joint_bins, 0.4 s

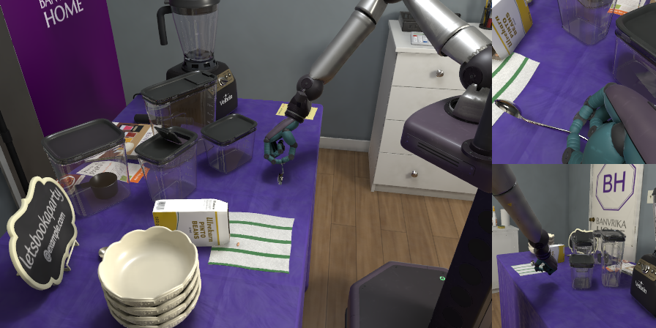R joints 2 66 45 103 -6 12 -15, 362 367 63, -55 20 -81, 58 78 -21, 0, tips 18 38 106, 19 50 108, 7 45 62, -10 43 55, -22 42 50. Torso joints 700. Camera -419 990 745, 70 -45 -56, -55 -83 -2

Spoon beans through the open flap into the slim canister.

97 103 104 133 169 139 191 0 128 128 128 128 128 128 128 128 128 128 128 128 128 128 128 128
